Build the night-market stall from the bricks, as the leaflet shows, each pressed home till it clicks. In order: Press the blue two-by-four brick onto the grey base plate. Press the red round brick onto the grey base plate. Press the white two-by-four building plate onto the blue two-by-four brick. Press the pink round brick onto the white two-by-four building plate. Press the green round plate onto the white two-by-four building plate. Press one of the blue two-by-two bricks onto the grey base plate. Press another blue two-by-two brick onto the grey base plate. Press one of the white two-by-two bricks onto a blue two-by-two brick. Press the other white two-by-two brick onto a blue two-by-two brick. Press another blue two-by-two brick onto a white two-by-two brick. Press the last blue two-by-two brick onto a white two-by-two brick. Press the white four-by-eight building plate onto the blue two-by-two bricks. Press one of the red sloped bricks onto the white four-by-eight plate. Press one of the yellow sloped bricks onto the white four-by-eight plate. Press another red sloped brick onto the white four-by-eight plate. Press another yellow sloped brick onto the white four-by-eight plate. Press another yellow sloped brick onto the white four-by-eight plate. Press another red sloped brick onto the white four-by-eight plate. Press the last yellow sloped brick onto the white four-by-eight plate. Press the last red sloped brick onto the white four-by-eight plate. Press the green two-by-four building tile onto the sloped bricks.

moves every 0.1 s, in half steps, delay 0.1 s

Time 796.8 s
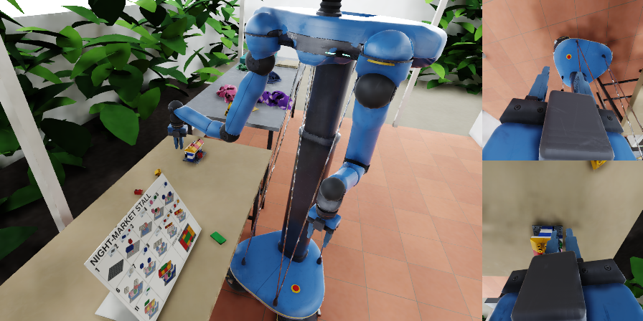C533 R423698576500600500400500506016e492650537 L576690416500600500424500564050e621649480

R444524434498472501500
R440524437500470500500
R439526439501472502500
R443530447499474502500
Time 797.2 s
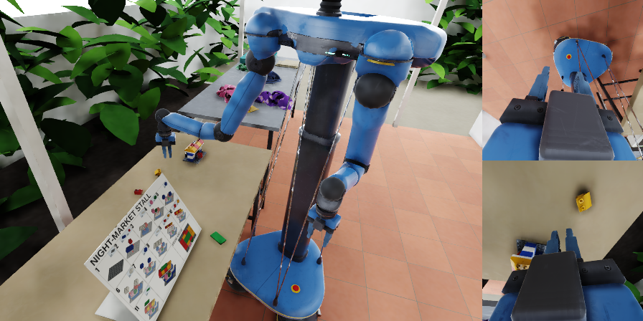C533 R409704559500600500402500481016e485648534 L576690416500600500424500564050e621649480

R454532458498478501500
R468530471500484500500
R484524486501492502500
R495516495
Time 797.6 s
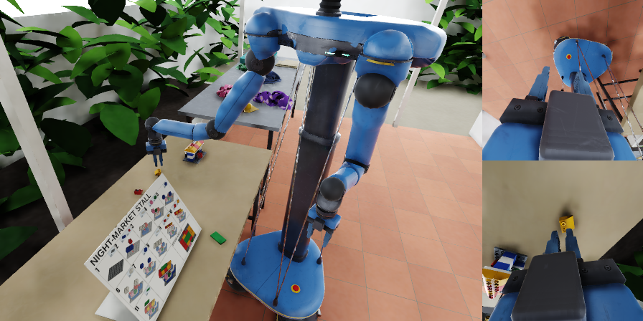C533 R400711550501600500406501467016e477644532 L576690416500600500424500564050e621649480

R499508498
hold
hold
R501512502
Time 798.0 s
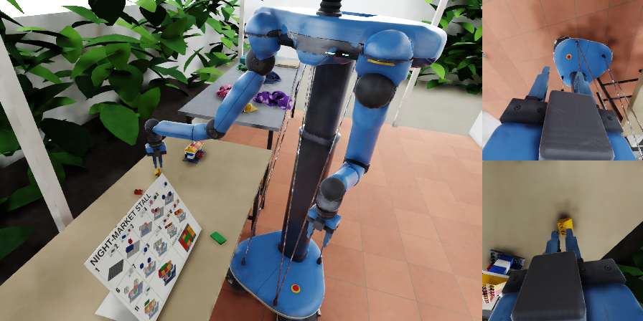C533 R399713550500600500406500467016e477644532 L576690416500600500424500564050e621649480

R502522501
R500522500
R500518500
R500514500
